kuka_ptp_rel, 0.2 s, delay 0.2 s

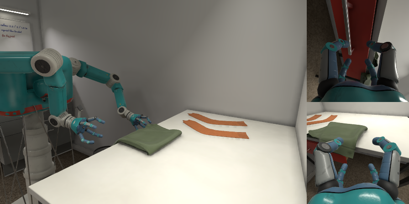R joints 106 2 -138 109 20 -94 -62, 486 -56 848, 97 10 -21, -8 -72 -69, 89, tips 0 -51 123, 51 0 123, 0 51 123, -51 0 123. L joints 42 63 -85 91 -56 -37 4, 562 353 753, 93 -22 -29, 36 65 67, 57, tips 0 36 123, 35 0 123, 0 -35 123, -36 0 123. Torso joints 406. Base. Camera 1026 -749 1177, -35 91 -21, 93 36 2

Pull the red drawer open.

R: GRIP(88.9)
L: PTP_REL {A1 -1.22, A2 -1.94, A3 0.48, A4 -4.06, A5 -4.26, A6 -0.33, A7 4.07}
L: GRIP(55.5)
